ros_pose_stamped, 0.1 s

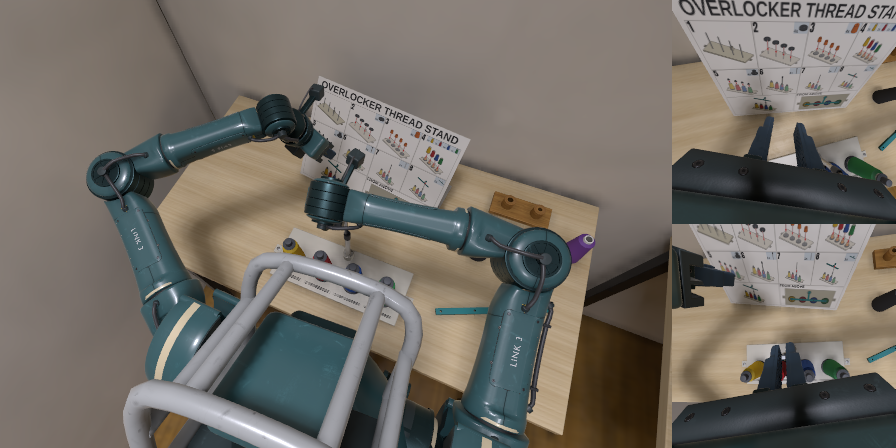R 399 112 292, 45 8 -89, 17 -98 0, 8. L 528 220 271, 43 -19 -88, -41 -91 0, 29. Base. Camera 70 -53 963, 38 22 -90, 41 -91 -5
right_pose: {position: {x: 0.3993, y: 0.1118, z: 0.2916}, orientation: {x: -0.968, y: -0.084, z: -0.234, w: 0.022}}
right_gripper: {position: 0.0076}
left_pose: {position: {x: 0.5283, y: 0.2202, z: 0.2712}, orientation: {x: 0.949, y: -0.206, z: 0.235, w: 0.049}}
left_gripper: {position: 0.0291}
base: {forward: 0.0000, left: 0.0000, turn_left: 0.000}

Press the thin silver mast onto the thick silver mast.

right_pose: {position: {x: 0.3993, y: 0.1117, z: 0.2856}, orientation: {x: -0.968, y: -0.084, z: -0.234, w: 0.022}}
right_gripper: {position: 0.0000}
left_pose: {position: {x: 0.5282, y: 0.2203, z: 0.2712}, orientation: {x: 0.949, y: -0.206, z: 0.235, w: 0.049}}
base: {forward: 0.0000, left: 0.0001, turn_left: 0.000}
